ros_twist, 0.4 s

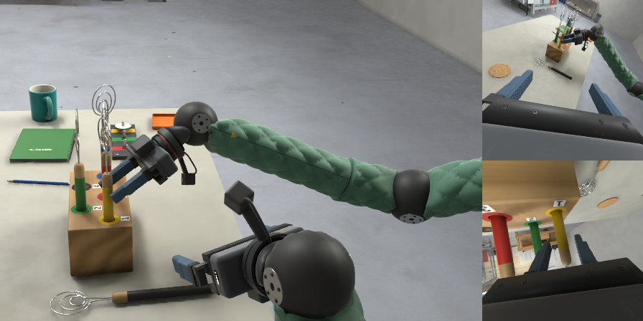R 937 279 169, 28 82 -50, -95 32 0, 46. L 517 458 304, 83 -40 -40, -38 -92 13, 110. Camera 82 1008 750, 55 -72 -42, -78 -62 5

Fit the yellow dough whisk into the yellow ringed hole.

right_twist: {linear: {x: -0.019, y: -0.056, z: 0.006}, angular: {x: 0.00, y: 0.00, z: 0.00}}
right_gripper: {position: 0.046}
left_twist: {linear: {x: 0.000, y: 0.000, z: 0.000}, angular: {x: 0.00, y: 0.00, z: 0.00}}
left_gripper: {position: 0.110}
